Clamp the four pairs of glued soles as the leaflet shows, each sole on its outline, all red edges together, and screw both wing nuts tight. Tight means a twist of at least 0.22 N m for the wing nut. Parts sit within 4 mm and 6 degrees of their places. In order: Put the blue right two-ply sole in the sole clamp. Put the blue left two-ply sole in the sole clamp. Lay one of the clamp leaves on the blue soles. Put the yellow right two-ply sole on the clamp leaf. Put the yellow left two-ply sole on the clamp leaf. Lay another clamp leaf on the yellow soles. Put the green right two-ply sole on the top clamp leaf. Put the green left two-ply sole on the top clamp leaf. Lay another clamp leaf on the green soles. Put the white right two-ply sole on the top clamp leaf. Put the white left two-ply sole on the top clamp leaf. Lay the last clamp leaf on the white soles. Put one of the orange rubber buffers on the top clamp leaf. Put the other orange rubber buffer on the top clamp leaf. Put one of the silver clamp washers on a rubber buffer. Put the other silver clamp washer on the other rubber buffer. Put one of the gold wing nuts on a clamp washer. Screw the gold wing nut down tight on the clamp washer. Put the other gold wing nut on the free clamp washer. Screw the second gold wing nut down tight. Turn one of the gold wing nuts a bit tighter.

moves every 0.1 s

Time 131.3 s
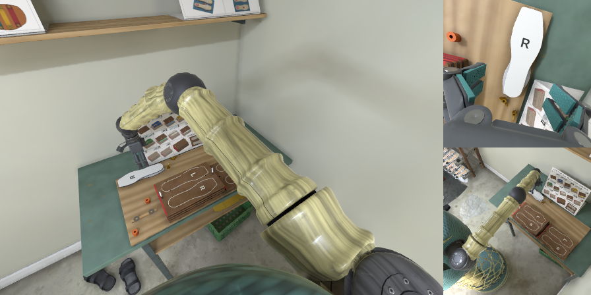C542 R390677423501600499453501588112e473555365

R500506500
R499517501
R500529501
R500538502500500501500
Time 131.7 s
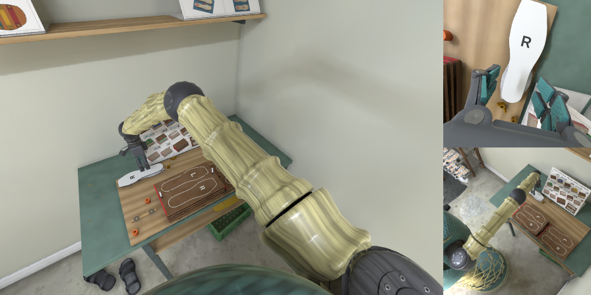C542 R390686424501600499453501588073e472561365

R501537502
R501531501
R500522501
R500515499
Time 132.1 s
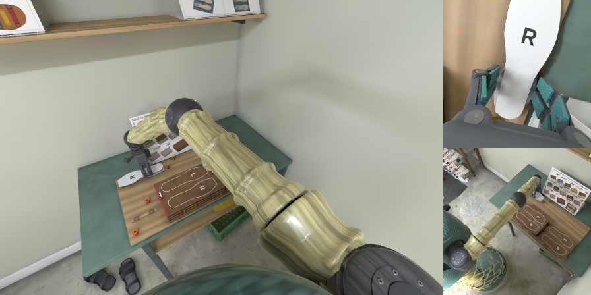C542 R390699424500600499453501588073e470574365

R500507500
hold
hold
R500500499501500500481
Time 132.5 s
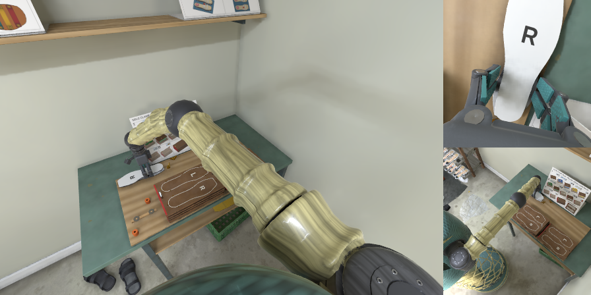C542 R390700425500600499453500588073e470575365

hold
hold
hold
hold
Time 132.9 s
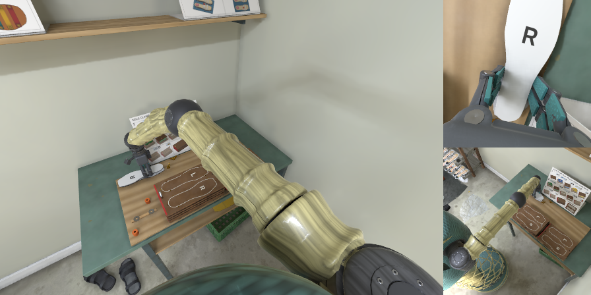C542 R390700424500600500453500588058e470574365

hold
R500489500499500500495
R500476500
R500458501500500500500
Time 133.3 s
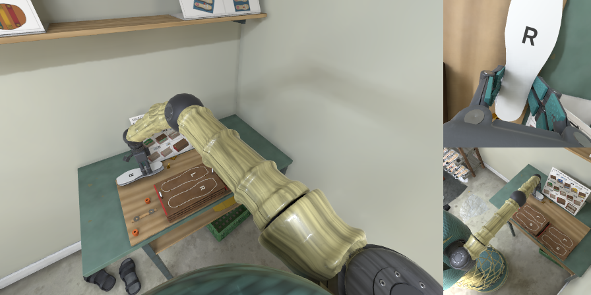C542 R390693424500600500453500588057e471570365

R501448499
R502446498500504500500e511456501
R506453495499509500500
R513463490499517500500
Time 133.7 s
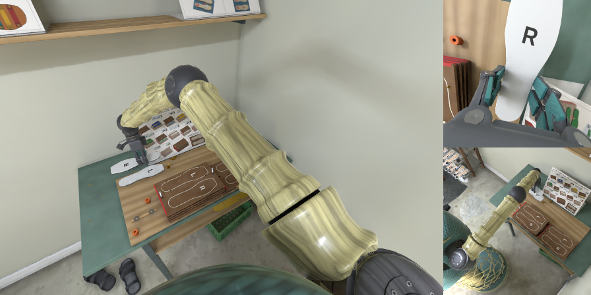C542 R392672423499600500462500592057e475551365

R520472485499526500500
R527484479499537499500
R533493474499545499500
R537499472499549499500
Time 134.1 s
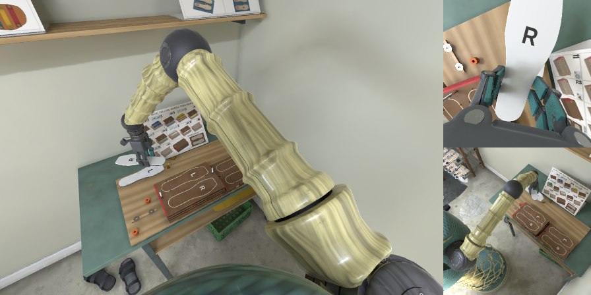C542 R405666413499600500520500598057e477531360

R539500472499552499500
R540501471499552499500
R540502470499552499500
R540502470499553499500
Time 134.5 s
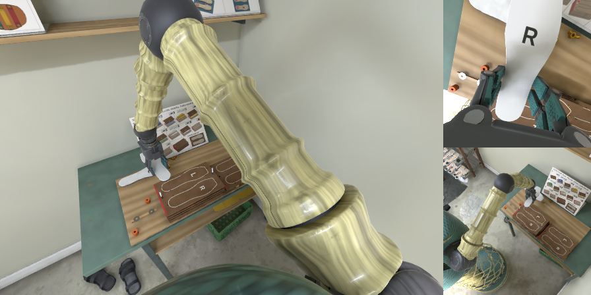C542 R422667400499600500584501554057e474515350

R538502471500552499500
R538502471500552499500
R538502470499552500500
R538502470499551500500
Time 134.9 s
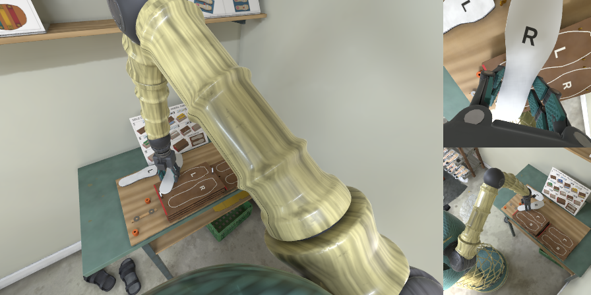C542 R438668387499600500597501477057e469506339

R539502472500551499500
R537502472500550499500
R533501474499545499500
R525501481499533499500
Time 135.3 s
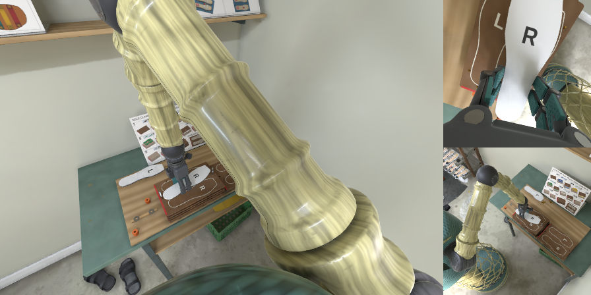C542 R453669375500600500559500419057e467501332

R516500489500521500500
R507500495500510500500
R502500498
hold
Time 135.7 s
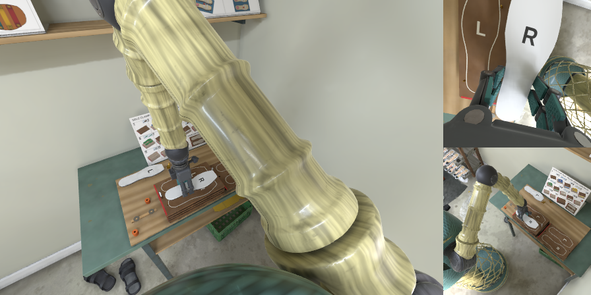C542 R456669373499600500547501412057e467499331

hold
hold
R500507501
R499516501
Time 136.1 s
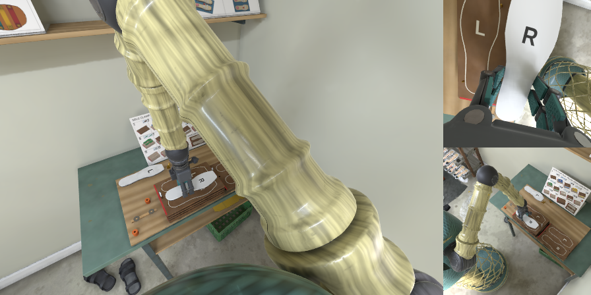C542 R456672373500600500547500412057e466500332

R499524502500499499500
R499527503
R499523501
R500516500
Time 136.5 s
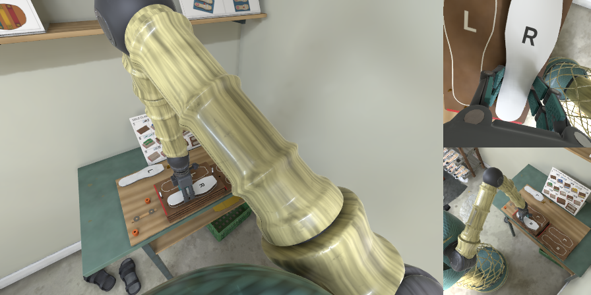C542 R456682374500600500548500412057e464509337

R500509500
R500505500500500500517
R500502500
hold
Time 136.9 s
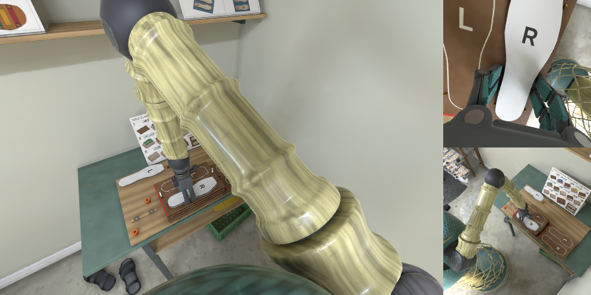C542 R456684374500600500548500412074e464512339

hold
hold
hold
R500488500
R499475500
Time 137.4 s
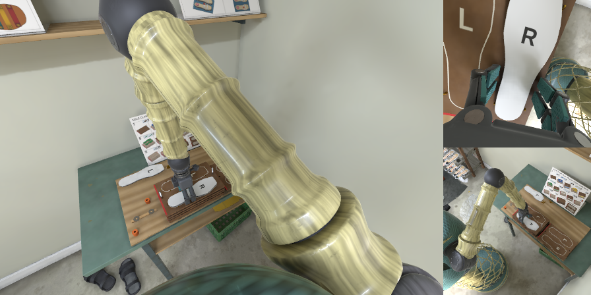C542 R456683374500600500548500412074e464510338

R494465502
R488463505500500500538e503475479
R477473511500499500500e503485489
R466487517e501499500
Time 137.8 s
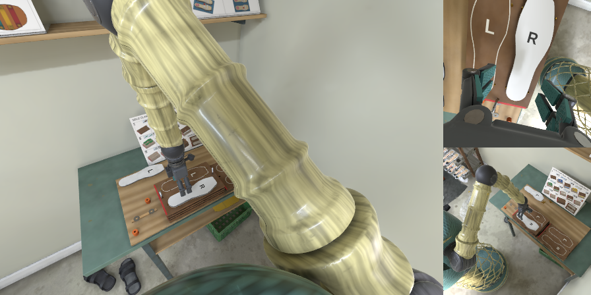C542 R450668377500600501549500413098e465501331

R457500523e499512510
R452507525500499500500e499521519
R449509525500498500500e497525520
R449509526500498501500e496528519
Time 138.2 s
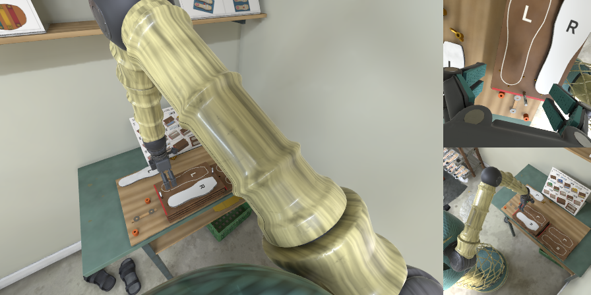C542 R430670388501600500550499413112e464509336

R448509526e496531520
R448509526501499501500e498533522
R449510525501498501500e496536520
R449510526e494540518
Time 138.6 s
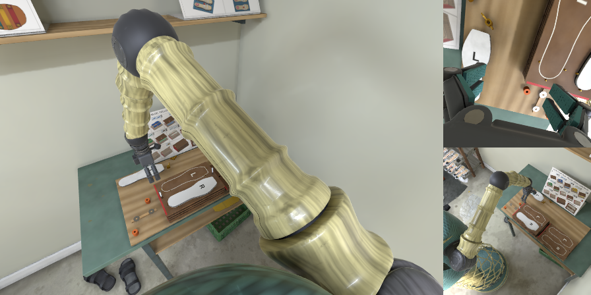C542 R408674399501600500552499415112e462523345

R449509526500498501500e492544516
R449509525e493548515
R451510524501499501500e488551509
R455509523501499501500e485551502
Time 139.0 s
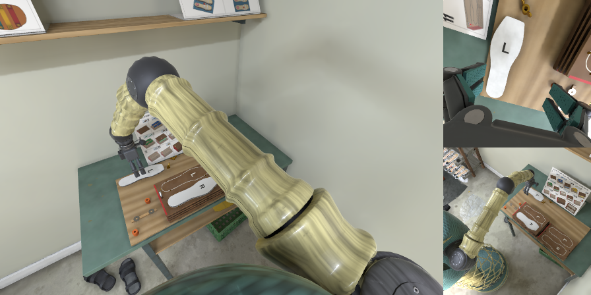C542 R386677411501600499554499416112e458545351

R466507517e488541499
R479505510e493528500
R489502504501499501500
hold
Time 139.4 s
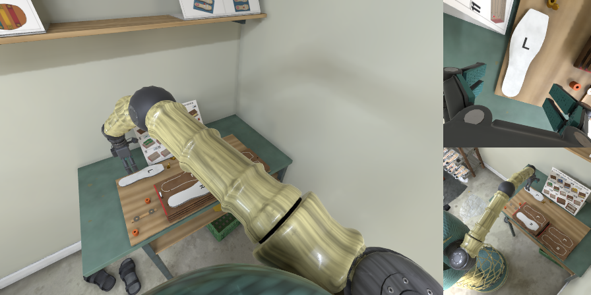C542 R376680417501600500554499416112e454559351

hold
hold
R500510500500500501461
R500522500
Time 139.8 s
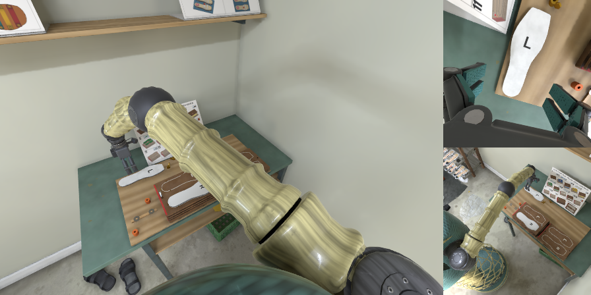C542 R376681417500600500555500416111e454560351

R500534499
R499539499
R500535499501500500500
R501527500
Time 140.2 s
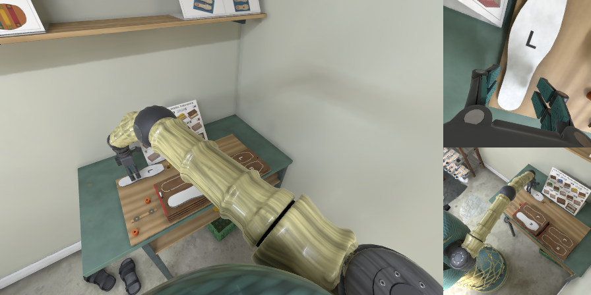C542 R376696416500600500555500416073e453573351

R501518500
R499512499
R499506499
hold
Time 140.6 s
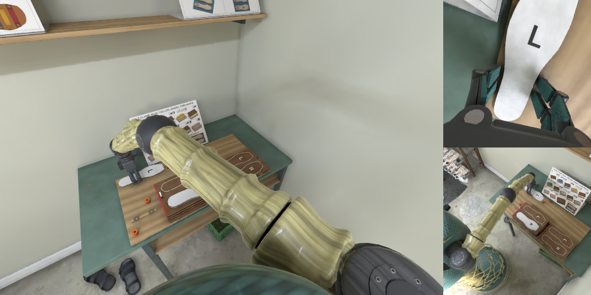C542 R376702416500600500555500416073e453579351

hold
R501499500500500500481
hold
hold
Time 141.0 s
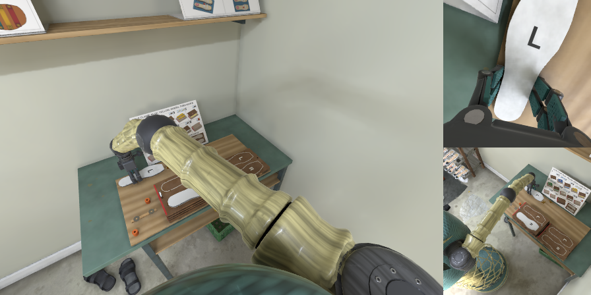C542 R376702416500600501555501416060e453578351

hold
hold
hold
R500491499500500500495
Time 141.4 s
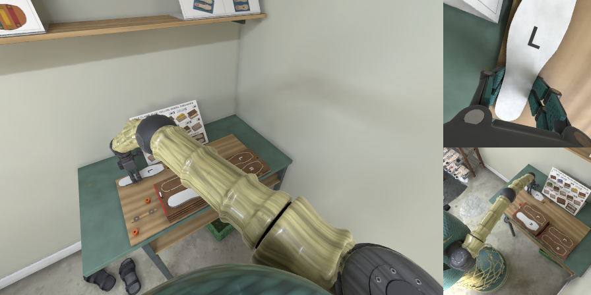C542 R376702416500600501555501416057e453578351

R500480499
R504467499
R510462497
R520464494
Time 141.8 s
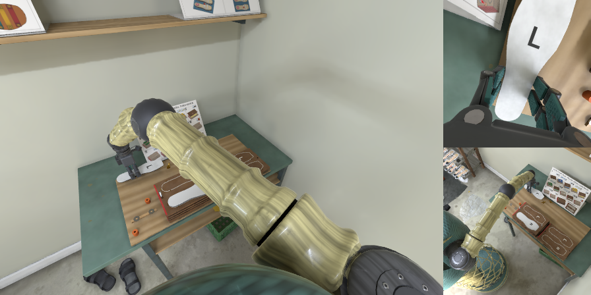C542 R378690416500600501555501416057e454564351

R531472490e516448506
R541480488
R548485487
R551487485
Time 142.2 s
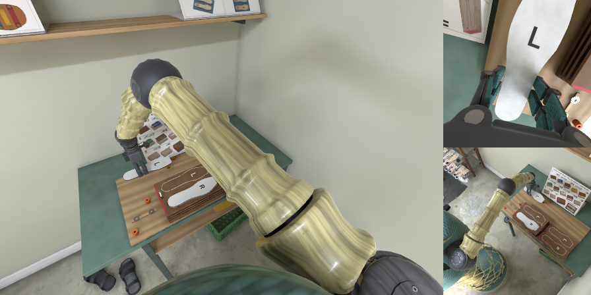C542 R394681411499600501555502416057e461541353

R551487485
R550487485
R551488485
R552488486e528468503
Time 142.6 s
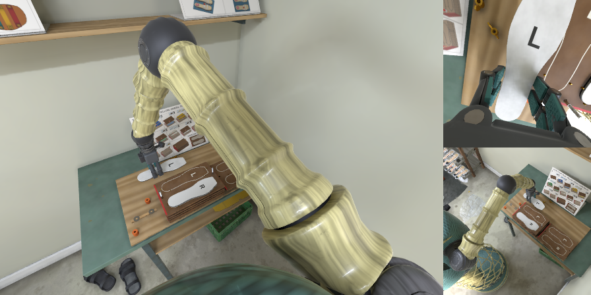C542 R416676404499600501555502416057e471523353

R551488486
R548488487
R543489488499500499500
R531492490
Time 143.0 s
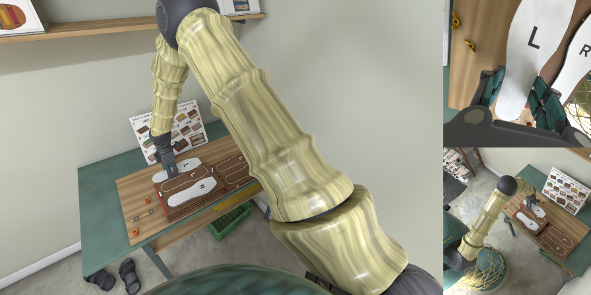C542 R437670398499600501555501416057e483510353

R519495494
R510498498
hold
R500500500
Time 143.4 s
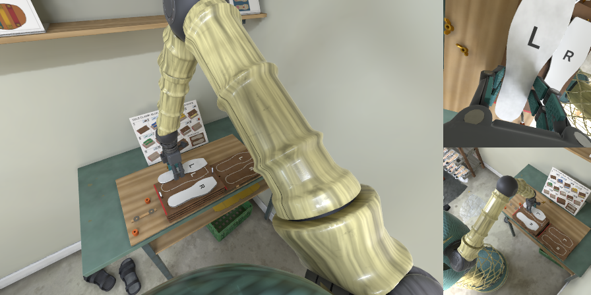C542 R442669396500600500555500416057e486508352

hold
hold
R499499500
hold
R499499500
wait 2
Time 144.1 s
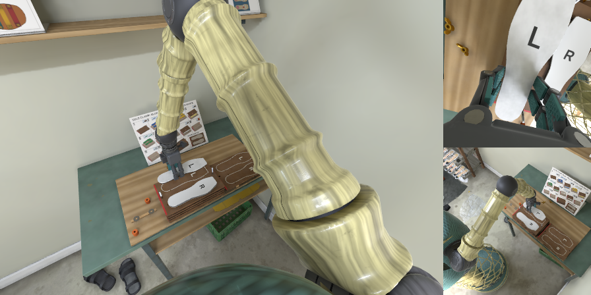C542 R442669396500600500555500416057e485508352

R500507500
R500515500
R500524500
R500528500
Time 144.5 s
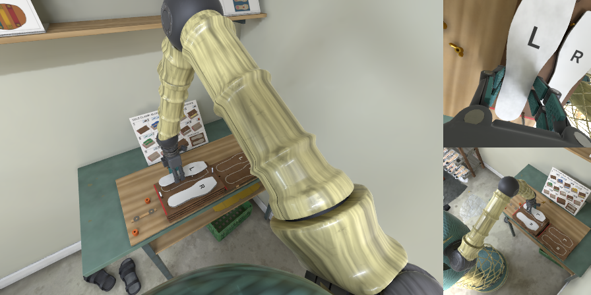C542 R442677396500600500555500416057e483513354

R500523499
R500515499
R500509499e499508504
R500506499500500500517
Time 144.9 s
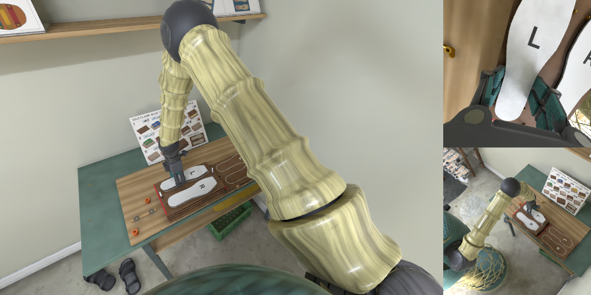C542 R442683396500600500555500416057e481519357

R500503500
hold
hold
hold
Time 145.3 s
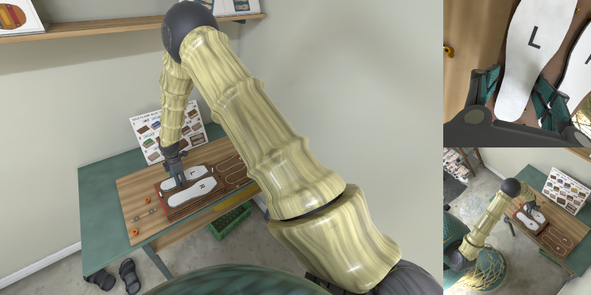C542 R442684396500600500555500416074e481519357

hold
hold
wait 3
R501500499
hold
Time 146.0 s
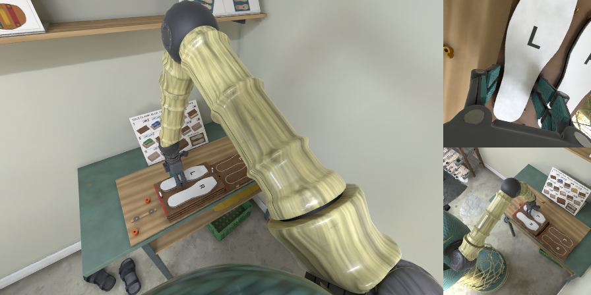C542 R442684396500600500555500416074e481519357

R500500500
hold
R500500500500500500480
hold
hold
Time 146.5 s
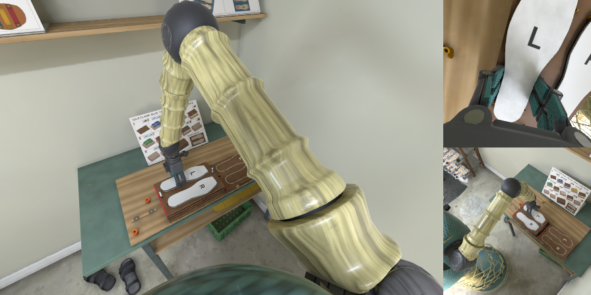C542 R442684396500600500555500416059e481519357

hold
hold
hold
R499498499500500500495
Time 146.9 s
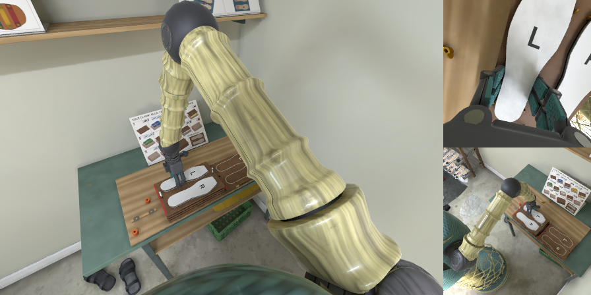C542 R442684396500600500555500416057e481519357

R499496499
R500495500
hold
R501499501
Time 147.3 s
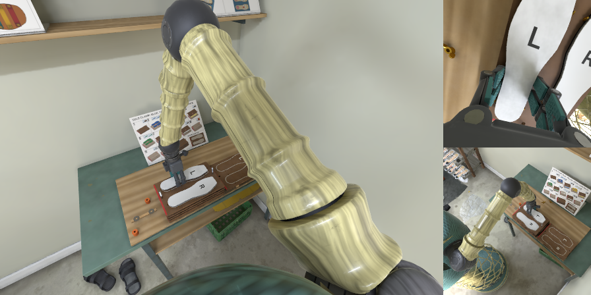C542 R442683396500600500555500416057e482518357

R501501501
R501502500
R500503499
R500502499500500500517
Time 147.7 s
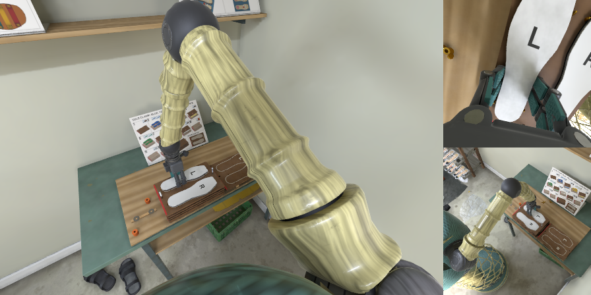C542 R443684396500600500555500416057e482519357

hold
hold
hold
hold
hold
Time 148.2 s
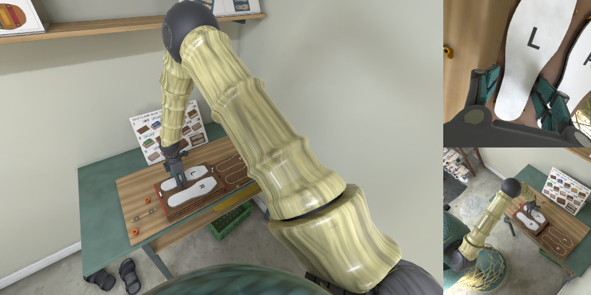C542 R443684396500600500555500416074e482519357

R500491500
R501481500
R505472500502500501500
R513470501504500502538
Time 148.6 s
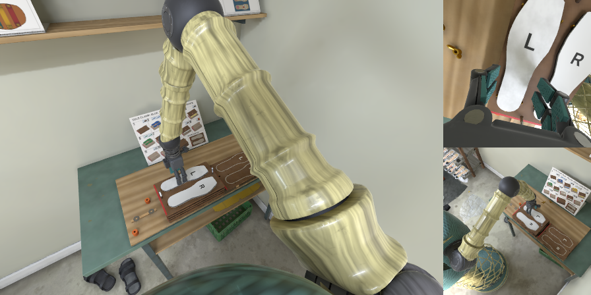C542 R444675396499600502555502416074e484513355

R526476503507501504500
R538486505510501507500
R548494507513501508500
R553498507515500509500
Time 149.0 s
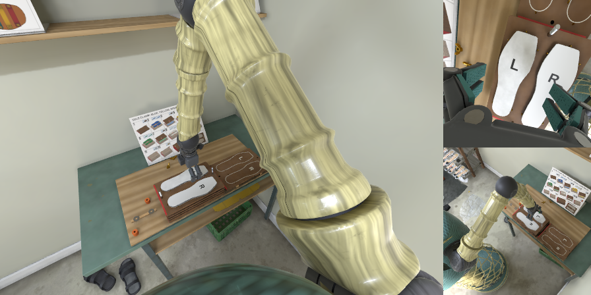C542 R462670398489598519553522418112e491502351

R555499506515500509500
R555499507515501509500e518497507
R555500507515501510500e518502511
R555500507515501510500
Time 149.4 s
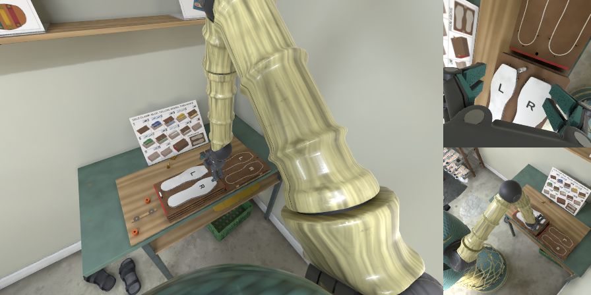C542 R486670401475588540547547426112e500500354

R555500507515501509500
R555500507515501509500e538516525
R555500507515501510500e546520527
R555499507516501510500e554524528
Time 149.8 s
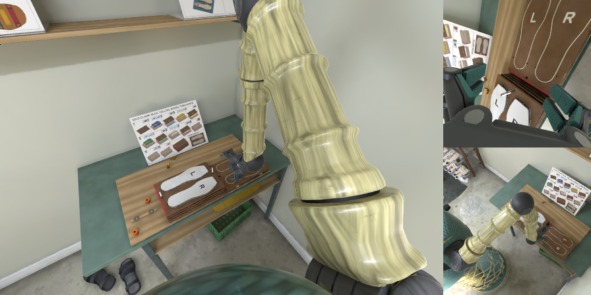C542 R510669403464572559538569438112e518506364

R555499507516501510500e559527527
R553501507515500509500e561530524
R547505506513500508500e556533520
R540510505511501507500e548535517
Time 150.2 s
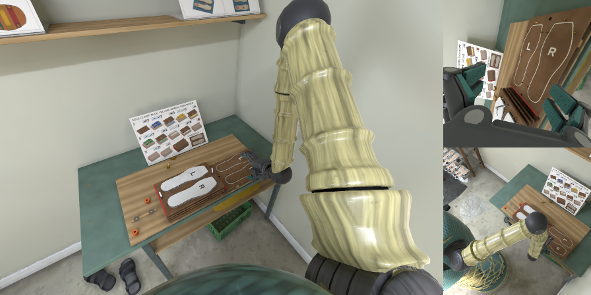C542 R532670405457554572528584454112e543518374

R528517504508501505500e534536515
R516522503505500503500e521535513
R506521501e511528509
R501517500e504520506
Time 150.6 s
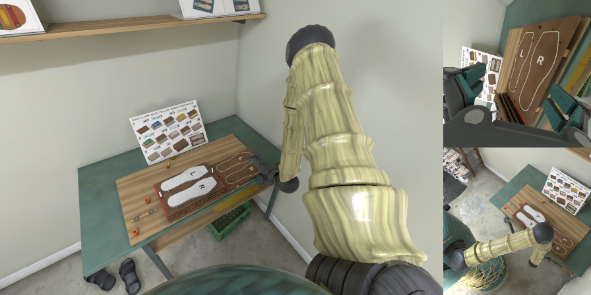C542 R539679406455547576524588459112e554532379

R500509500e498511504
hold
R499499499
R498499499
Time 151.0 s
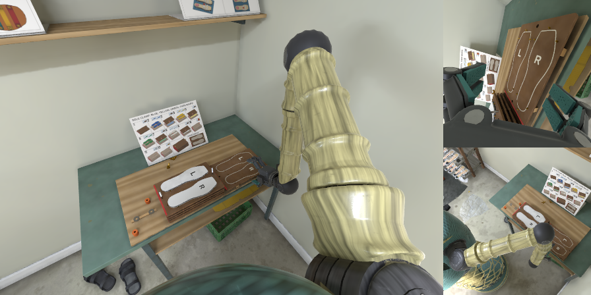C542 R539681406455547576524588459112e553535380

R499501499501500501460
R501507497504500503460
R503514495508500505460
R505521492512500507460
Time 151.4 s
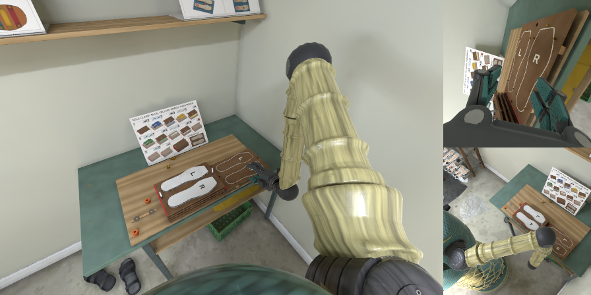C542 R539685405453538579519592467065e557542382

R506526489516500510460
R506528487517500511461
R507528487517500510500e532573500
R505524490515501509500
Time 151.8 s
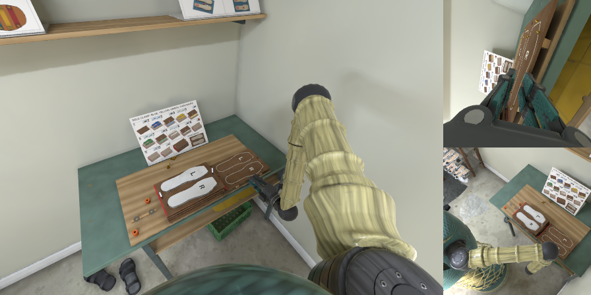C542 R542697400450511586506599491018e570572384

R504518494512501507500e537545491
R499509500507500504500e535525490
R498502504e519509494
R496500504e506501498
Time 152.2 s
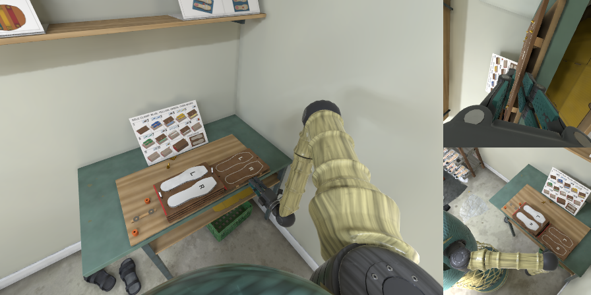C542 R541700400450500587500600500018e581584381

R497499501
hold
R500500499
hold
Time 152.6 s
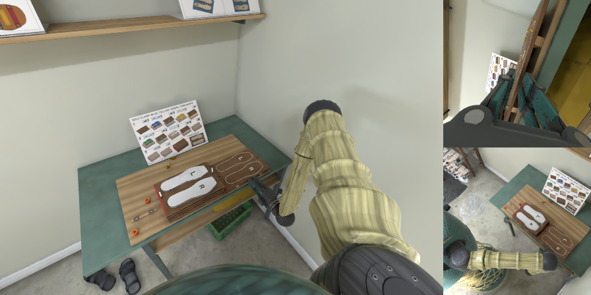C542 R541700400450500586500600500018e582584380

hold
hold
R499499499
hold
R499500500
